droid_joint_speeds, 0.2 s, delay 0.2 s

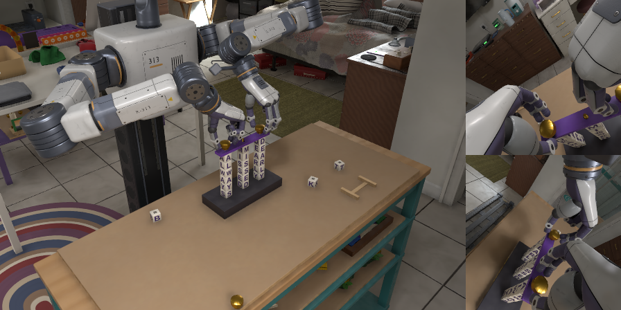R joints 89 42 -75 106 108 -70 -24, 477 -65 1017, 0 -1 -100, 4 100 -1, 33, tips 15 23 124, 24 71 125, 7 71 125, -10 40 65, -22 40 59. L joints 112 31 -98 122 71 -89 101, 479 62 1018, 0 -1 -100, -99 -15 0, 33, tips 15 -23 124, 24 -71 125, 6 -71 125, -10 -40 65, -22 -40 58. Torso joints 633. Base. Camera 1189 -668 1564, -63 56 -53, 67 74 -1

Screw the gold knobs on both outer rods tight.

[0.00, -0.04, 0.00, -0.07, 0.04, -0.08, -0.13, 0.76, 0.001, -0.013, 0.000, 0.000, -0.021, 0.000, 0.000, -0.021, 0.000, 0.000, 0.000, 0.000, 0.000, 0.000, 0.000, -0.01, -0.04, -0.01, -0.04, 0.01, -0.05, 0.08, 0.76, 0.002, 0.012, 0.001, 0.000, 0.016, 0.000, -0.001, 0.020, 0.000, 0.000, 0.000, 0.000, 0.000, 0.000, 0.000, 0.000, 0.000, 0.000, 0.00]
